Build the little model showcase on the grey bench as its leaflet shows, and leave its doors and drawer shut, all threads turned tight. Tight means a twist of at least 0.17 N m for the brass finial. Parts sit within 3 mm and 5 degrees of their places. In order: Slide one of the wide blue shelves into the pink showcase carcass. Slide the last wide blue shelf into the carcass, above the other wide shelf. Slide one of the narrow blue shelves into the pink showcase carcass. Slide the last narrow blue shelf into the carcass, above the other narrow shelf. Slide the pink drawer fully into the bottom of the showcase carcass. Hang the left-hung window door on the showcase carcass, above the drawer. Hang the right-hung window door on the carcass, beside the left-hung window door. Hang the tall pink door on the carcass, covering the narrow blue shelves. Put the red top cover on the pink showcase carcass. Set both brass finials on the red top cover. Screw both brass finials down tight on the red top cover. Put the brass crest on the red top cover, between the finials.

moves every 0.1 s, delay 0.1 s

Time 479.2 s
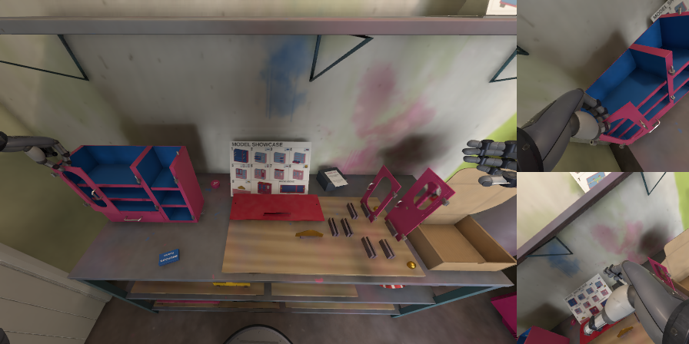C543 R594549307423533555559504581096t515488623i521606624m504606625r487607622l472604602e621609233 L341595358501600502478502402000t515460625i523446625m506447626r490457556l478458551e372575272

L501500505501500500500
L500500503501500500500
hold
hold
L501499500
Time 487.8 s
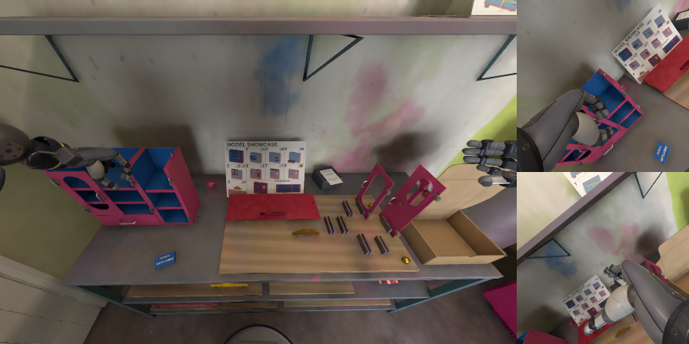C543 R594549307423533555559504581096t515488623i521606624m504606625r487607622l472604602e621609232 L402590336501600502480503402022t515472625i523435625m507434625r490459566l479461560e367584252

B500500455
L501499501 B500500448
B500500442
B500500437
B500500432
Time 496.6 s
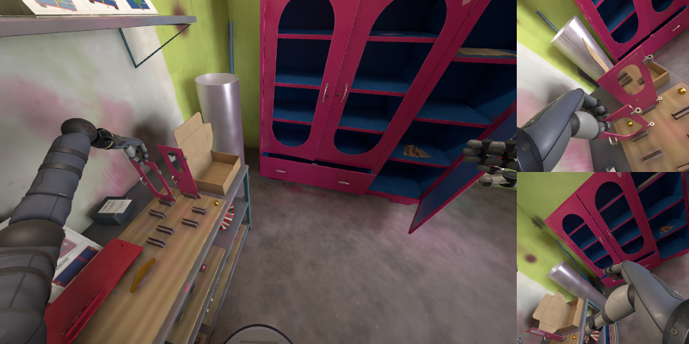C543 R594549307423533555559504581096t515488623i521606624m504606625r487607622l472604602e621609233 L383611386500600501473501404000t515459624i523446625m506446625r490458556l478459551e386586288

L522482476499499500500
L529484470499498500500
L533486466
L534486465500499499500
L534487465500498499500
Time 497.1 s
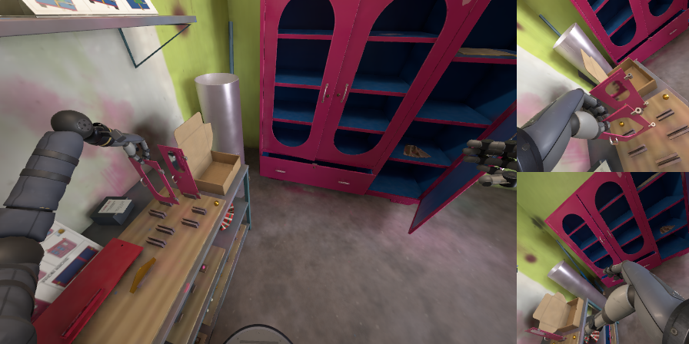C543 R594549307423533555559504581096t515488623i521606624m504606625r487607622l472604602e621609234 L397602372500600501475501403000t515459624i523446625m506446625r490458556l478459551e380590277

L534487465
L535487465499499500500
L535486464499499500500
L535487464499499499500
L534487465499498499500
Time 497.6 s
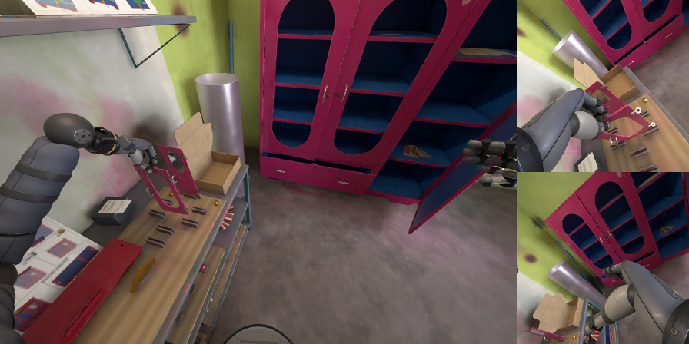C543 R594549307423533555559504581096t515488623i521606624m504606625r487607622l472604602e621609233 L415595353499600501478501402000t515459624i523446625m506446625r490458556l478459551e376590270

L530488469
L525490474
L519493481
L512495488499499500500
L505497495
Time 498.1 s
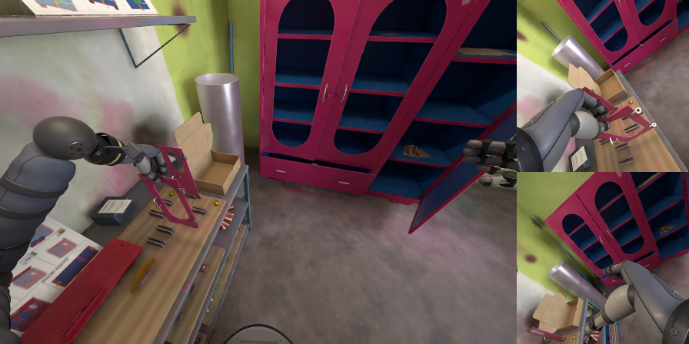C543 R594549307423533555559504581096t515488623i521606624m504606625r487607622l472604602e621609234 L428591339500600501480501402000t515459624i523446625m506446625r490458556l478459551e376590270

hold
hold
hold
B500500503
L501499499 B500500509
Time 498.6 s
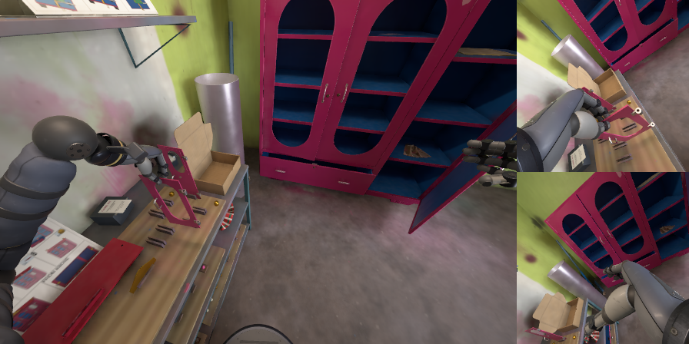C543 R594549307423533555559504581096t515488623i521606624m504606625r487607622l472604602e621609234 L430590338500600500481500402000t515459624i523446625m506446625r490458556l478459551e376589271

B500500517
B500500524
L498500500 B500500530
B500500536
R499500500 B500500542
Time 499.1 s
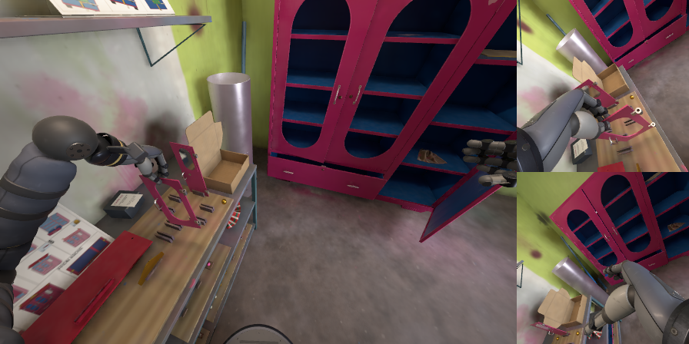C543 R594549307423533555559504581096t515488623i521606624m504606625r487607622l472604602e621609235 L430590338500600500481500402000t515459624i523446625m506446625r490458556l478459551e375589269

B500500548
L499499499 B500500554
R499500500 B500500559
B500500564
R499499500 B500500568
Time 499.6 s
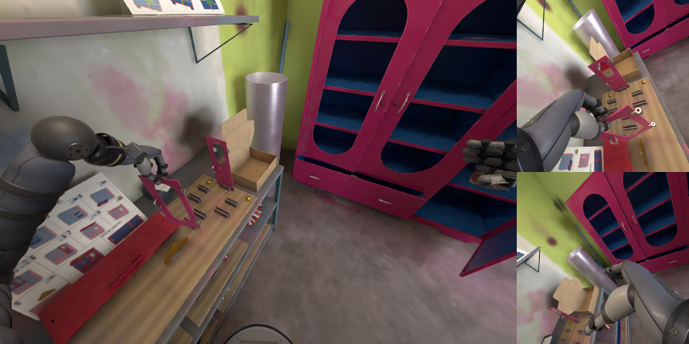C543 R593549307423533555559504581096t515488623i521606624m504606625r487607622l472604602e621609237 L429590337500600500481500402000t515459624i523446625m506446625r490458556l478459551e374589268

B500500571
B500500574
B500500578
B500500581
B500500582
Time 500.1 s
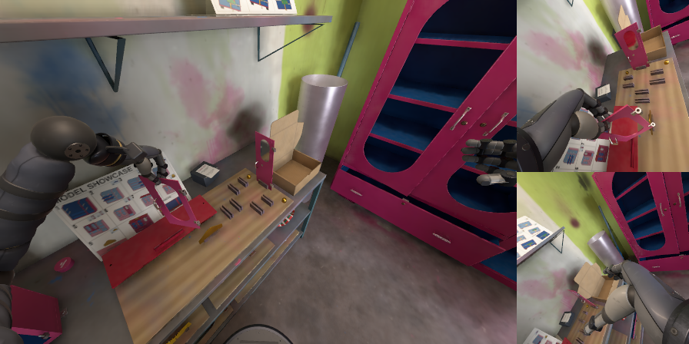C543 R593549307423533555559504581096t515488623i521606624m504606625r487607622l472604602e621609234 L429590338500600500481500402000t515459624i523446625m506446625r490458556l478459551e376589271

B500500583
R500500500 B500500584
L500499499 B500500585
B500500584
B500500583
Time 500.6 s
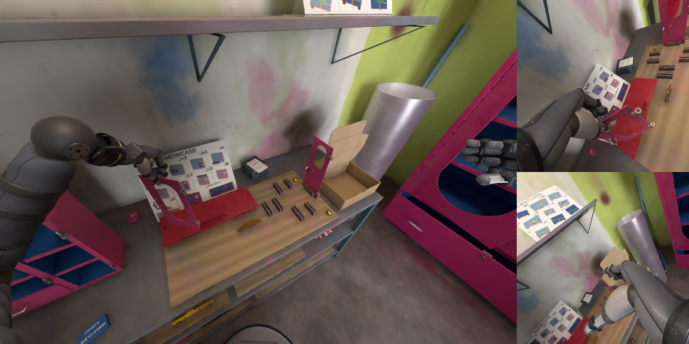C543 R593549307423533555559504581096t515488623i521606624m504606625r487607622l472604602e621609237 L429590337500600500481500402000t515459624i523446625m506446625r490458556l478459551e374589267

B500500582
B500500580
Lt501486495i499506498m499508496r500499499 B500500577
B500500574
B500500571
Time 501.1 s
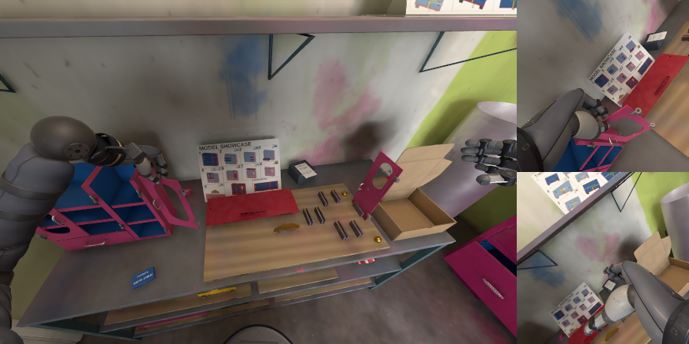C543 R593549307423533555559504581096t515488623i521606624m504606625r487607622l472604602e621609237 L429590337500600500481500402000t515459624i524446625m506446625r490458556l478459551e374589267

B500500567
B500500562
B500500557
R501500499 L501499500 B500500551
B500500546
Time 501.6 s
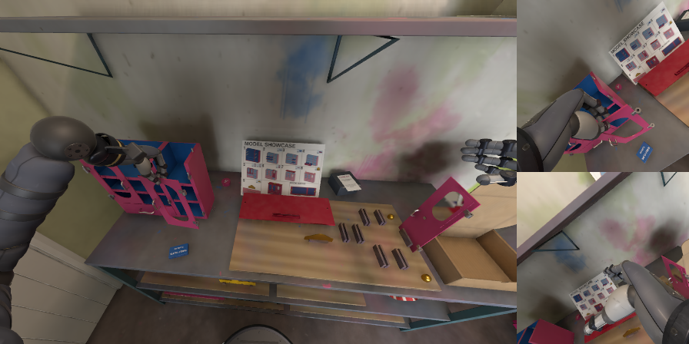C543 R593549307423533555559504581096t515488623i521606624m504606625r487607622l472604602e621609236 L429590337500600500481500402000t515459624i524446625m506446625r490457556l478459551e375589269

R501500499 B500500540
B500500534
B500500527
R501500499 L501499500 B500500521
B500500514
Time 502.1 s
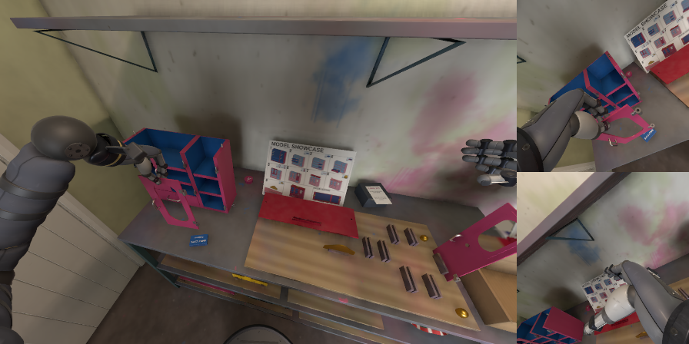C543 R594549307423533555559504581096t515488623i521606624m504606625r487607622l472604602e621609234 L429590338500600500481500402000t515459624i524446625m506446625r490457556l478459551e376589270

R501500499 L502500500 B500500508
R501500499 L501500500
hold
hold
hold
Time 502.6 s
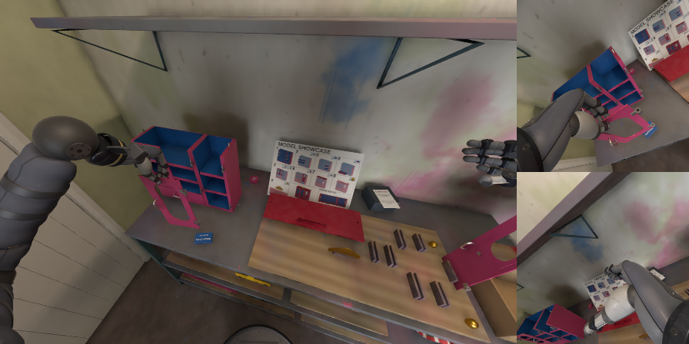C543 R594549307423533555559504581096t515488623i521606624m504606625r487607622l472604602e621609234 L430590338500600500481500402000t515459624i524446625m506446625r490457556l478459551e376589271

L498500504
L497500510
L495501518500499500500
L492502525501499500500
L489503533501499501500
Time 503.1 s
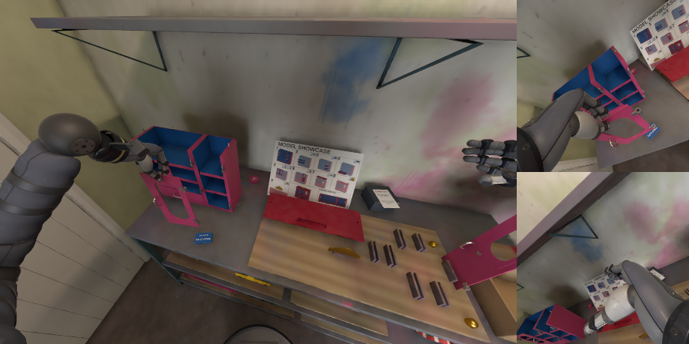C543 R594549307423533555559504581096t515488623i521606624m504606625r487607622l472604602e621609234 L428591344500600500481500402000t515459624i524446625m506446625r490457556l478459551e378590274

L487504539501499501500
L486504543502498501500i498507497m500508496
L485505545
L486504544501498501500
L486504542
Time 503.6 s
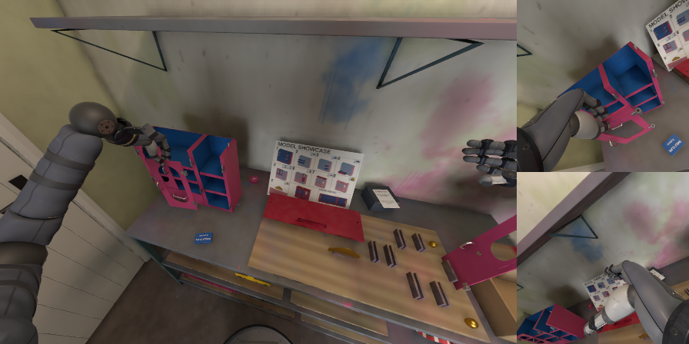C543 R594549307423533555559504581096t515488623i521606624m504606625r487607622l472604602e621609234 L421593363499600501483501401000t515459625i523446625m506446625r490457556l478459551e383590282

L488503536502498501500
L491502529
L493501519
L496500512
L498499506
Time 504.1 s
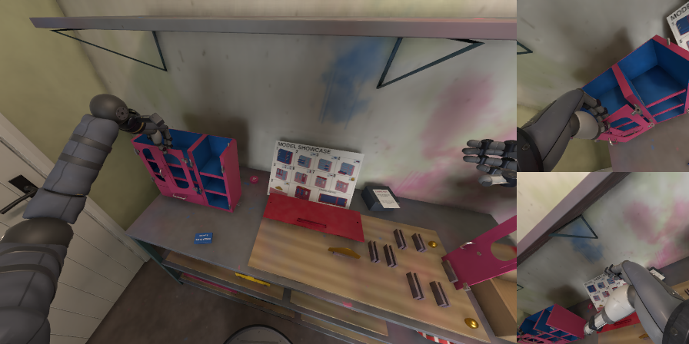C543 R594549307423533555559504581096t515488623i521606624m504606625r487607622l472604602e621609233 L415595382498600502486502401000t515459625i523446625m506446625r490457556l478459551e390587292

hold
L500499499
hold
hold
hold
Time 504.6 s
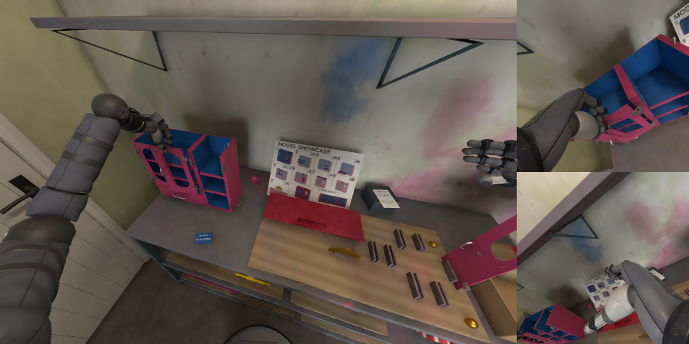C543 R594549307423533555559504581096t515488623i521606624m504606625r487607622l472604602e621609234 L415595383497600503486502401000t515459625i523446625m506446625r490457556l478459551e390587292

L501500501
L501500502
L502500504
L503500506
L503500507501501499500
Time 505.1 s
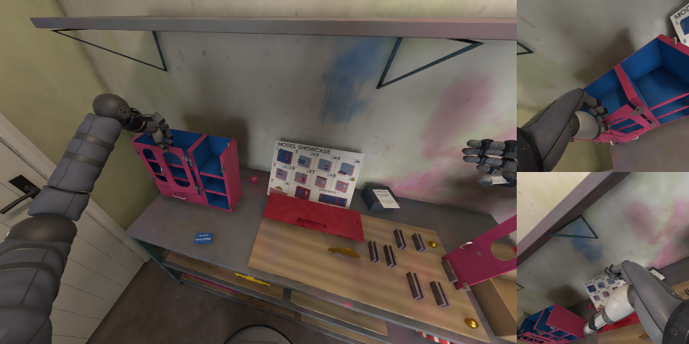C543 R594549307423533555559504581096t515488623i521606624m504606625r487607622l472604602e621609234 L415596384497600503486502401000t515459625i523446625m506446625r490457556l478459551e392587293

L502500507
L502500505
hold
L501499501
L500499500
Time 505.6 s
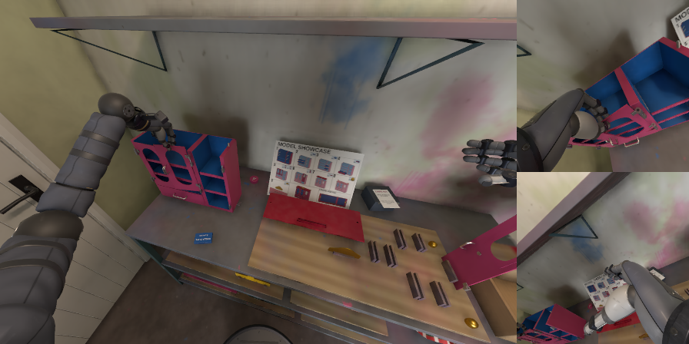C543 R594549307423533555559504581096t515488623i521606624m504606625r487607622l472604602e621609233 L416596387498600504485503401000t515459625i523446625m506446625r490457556l478459551e393587294

hold
hold
hold
hold
L499499499
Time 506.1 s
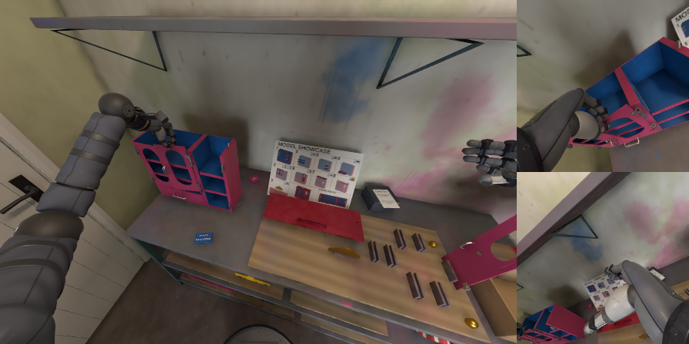C543 R594549307423533555559504581096t515488623i521606624m504606625r487607622l472604602e621609233 L416596387498600504485503401000t515459625i523446625m506446625r490457556l478459551e393587295

hold
hold
hold
L500500500
L500501500t500486495i499506498
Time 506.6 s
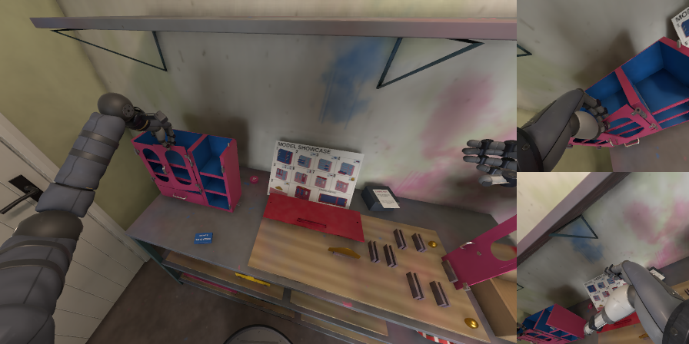C543 R594549307423533555559504581096t515488623i521606624m504606625r487607622l472604602e621609234 L416596387498600504485503401000t515459625i523446625m506446625r490457556l478459551e393587294

L501503499
L501503499500501500500
L500503500
L500503500
L500504499
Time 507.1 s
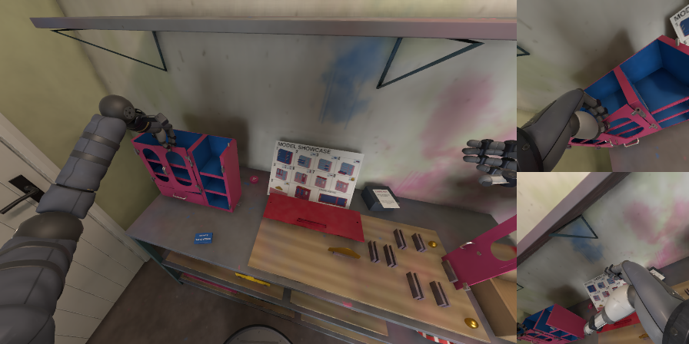C543 R594549307423533555559504581096t515488623i521606624m504606625r487607622l472604602e621609234 L416597387498600504484503401000t514459625i523446625m506446625r490457556l478459551e393587294

L500503499
L500502500
L500503500
hold
hold
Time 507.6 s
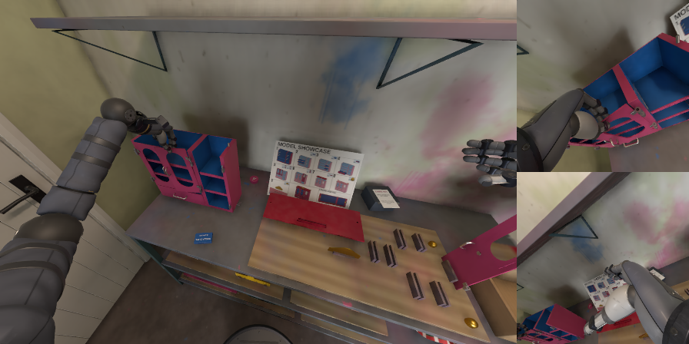C543 R594549307423533555559504581096t515488623i521606624m504606625r487607622l472604602e621609234 L416599387499600504484504401000t514459624i523446625m506446625r490457556l478459551e393588294

hold
L501501500
L501499500
L500496500
L500493500
L500492500
L500494499
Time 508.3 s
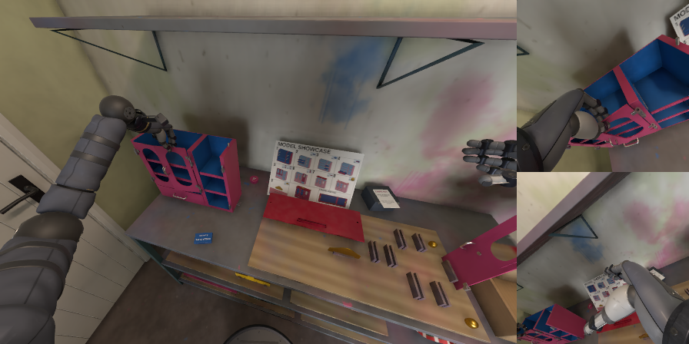C543 R594549307423533555559504581096t515488623i521606624m504606625r487607622l472604602e621609233 L416597387498600504484503401000t514459625i523446625m506446625r490457556l478459551e393587294

L500497499
hold
hold
hold
hold
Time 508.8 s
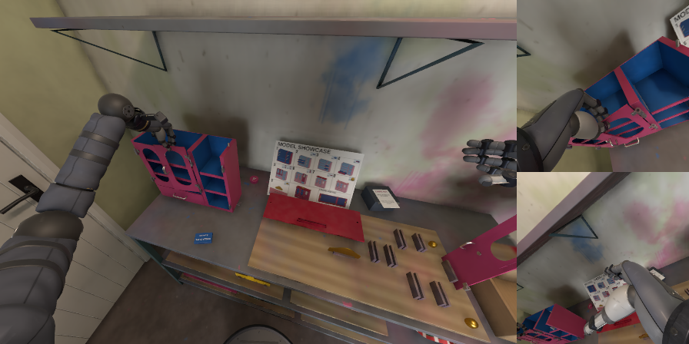C543 R594549307423533555559504581096t515488623i521606624m504606625r487607622l472604602e621609233 L416596387498600504484503401000t514459625i523446625m506446625r490457556l478459551e393587294

hold
L500498500
hold
hold
L501498500500499500500
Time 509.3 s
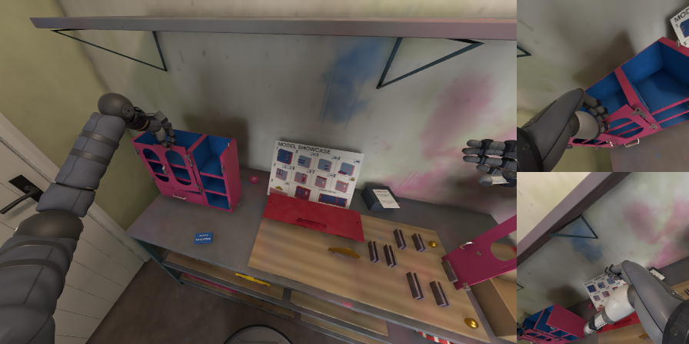C543 R594549307423533555559504581096t515488623i521606624m504606625r487607622l472604602e621609233 L416596387498600504484503401000t514459625i523446625m506446625r490457556l478459551e393587295

hold
L500499500
hold
hold
L500500500
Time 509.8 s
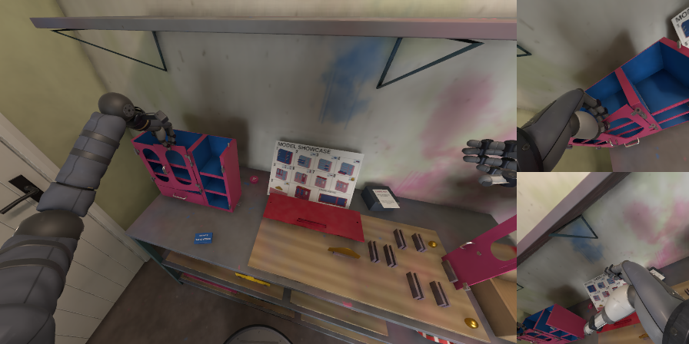C543 R594549307423533555559504581096t515488623i521606624m504606625r487607622l472604602e621609234 L416596387498600504485503401000t514459625i523446625m506446625r490457556l478459551e393587295

L500501500500501500500
L500502499
L500503499
L500503500
L500503500
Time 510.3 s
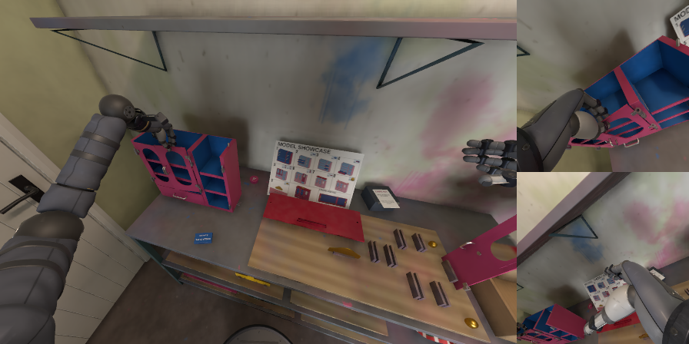C543 R594549307423533555559504581096t515488623i521606624m504606625r487607622l472604602e621609234 L416597387499600504484503401000t514459625i523446625m506446625r490457556l478459551e393587294

L500504500
L500504499
L500502499
L500501500
hold
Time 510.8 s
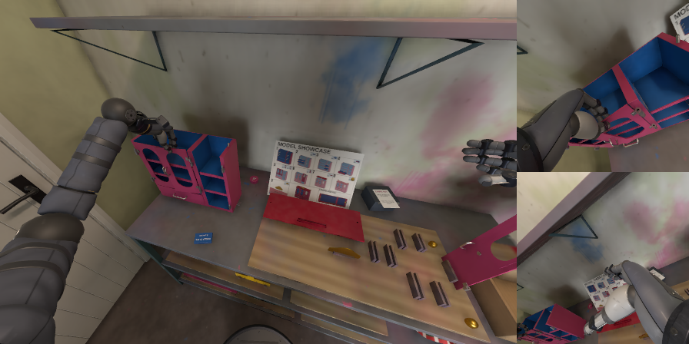C543 R594549307423533555559504581096t515488623i521606624m504606625r487607622l472604602e621609234 L416599387499600504484503401000t514459625i523446625m506446625r490457556l478459551e393588294

hold
hold
L500500499
L500502499
L500503500500501500500
L501504501500502500500
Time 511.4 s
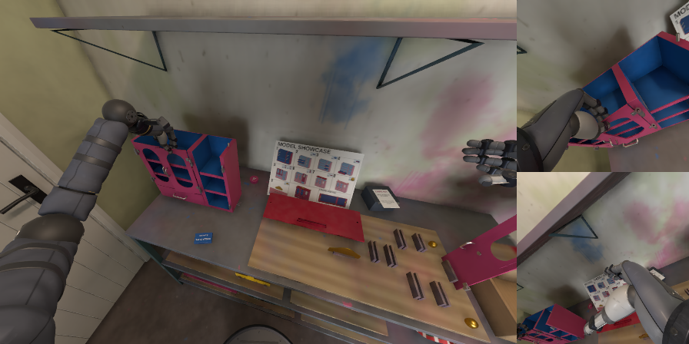C543 R594549307423533555559504581096t515488623i521606624m504606625r487607622l472604602e621609234 L416600387499600503484503401000t514459625i523446625m506446625r490457556l478459551e393589294

L501503501500503500500
L501502502500504500500
L501501502500505500500
L501501502500505500500
L501501503500505500500
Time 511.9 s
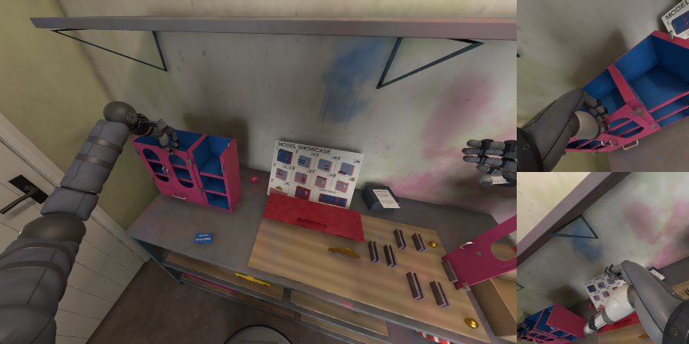C543 R594549307423533555559504581096t515488623i521606624m504606625r487607622l472604602e621609234 L417602388499600503476503403000t514459625i523446625m506446625r490457556l478459551e394589294

L501501503500505500500
L500500502500504500500
L500500501
L500500500500501500500
Lt502486495
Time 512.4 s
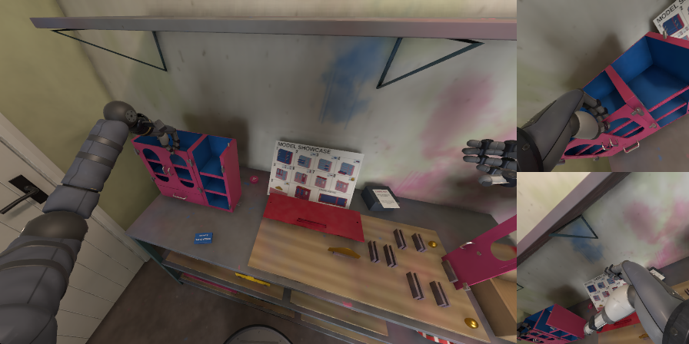C543 R594549307423533555559504581096t515488623i521606624m504606625r487607622l472604602e621609234 L417602389499600503470503405000t514459625i523446625m506446625r490457556l478459551e394588295

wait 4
L501501500
hold
hold
hold
Lt501493498i499503499m500504498
Lt501500500i500501500m500501500
Lt500502500i500498500m500498500
Lt500503500i500497500m500497500
Lt500503500i500496500m500496500
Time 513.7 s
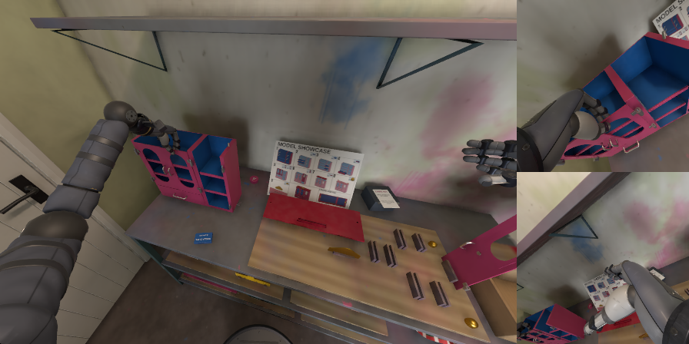C543 R594549307423533555559504581096t515488623i521606624m504606625r487607622l472604602e621609234 L417603389499600503470503405002t515462625i523444625m507444625r490457556l478459551e394588295

Lt500508500i500492500m500492500r500501502l500501502
L500500500t500509500i500492500m500492500r500502506l501503503
Lr500501505l500502505
Lr500501503
Lr500500502l500500502
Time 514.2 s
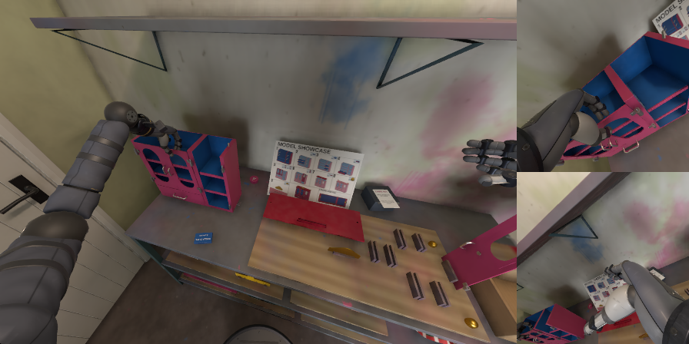C543 R594549307423533555559504581096t515488623i521606624m504606625r487607622l472604602e621609234 L417603390499600503470503405021t514471625i523435625m507435625r490459561l478461556e394588295

Lr500500502l501500502
Lr500500502
L499498500r500500502l501500502
L499495500r500500502
L500490499r500500502l500500502
L500485499r500500502
